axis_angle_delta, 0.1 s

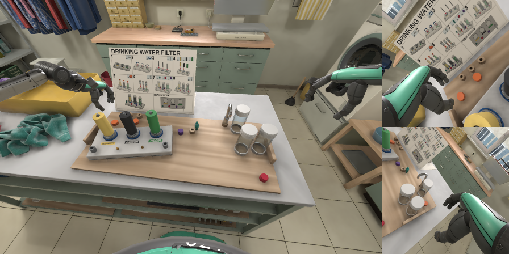R 472 -326 1122, 2 1 -100, 86 50 2, 68, tips 15 5 124, 24 89 125, 6 89 125, -10 40 66, -22 39 60. L 551 440 994, 0 5 -100, -99 12 0, 43, tips 15 -18 124, 24 -76 125, 6 -76 125, -10 -40 66, -21 -39 60. Base. Head 7 45. Camera 100 10 1390, 67 9 -74, 12 -99 -1

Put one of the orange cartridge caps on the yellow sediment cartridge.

right position: 0.0 0.0 0.0; thumb: 0.0 0.0 0.0; index: 0.0 0.1 0.0; middle: 0.0 0.0 0.0; ring: 0.0 0.0 -0.1; little: 0.0 0.0 0.0
left position: 0.5 0.9 -4.6; rotation: -0.40 0.01 0.92 3.8; gripper: 4.4; thumb: 0.0 0.1 0.0; index: 0.0 0.0 0.0; middle: 0.0 0.0 0.0; ring: 0.0 0.0 0.0; little: 0.0 0.0 0.0
base: 0.0 0.0 0.0
